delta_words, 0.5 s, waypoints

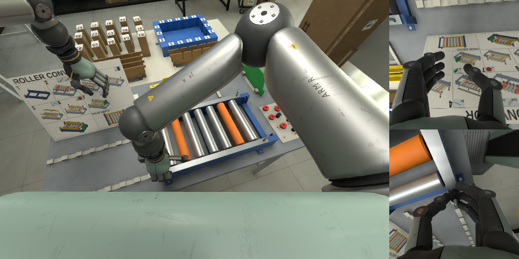R -114 576 154, 0 100 -5, 6 -5 -100, 15, tips 0 -15 144, 23 11 146, 0 18 147, -23 12 146. L -398 465 447, 0 100 0, -98 0 -18, 38, tips 0 29 145, 23 -27 147, 0 -27 147, -23 -27 146. Base. Head 0 60. Camera 679, 0 87 50, 100 0 0

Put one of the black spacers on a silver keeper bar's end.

R right 0 open 2t500499500i500501500m500501500r500500500 L right 0 open 1t500500500i500500500m500500500r500500500 B500500500
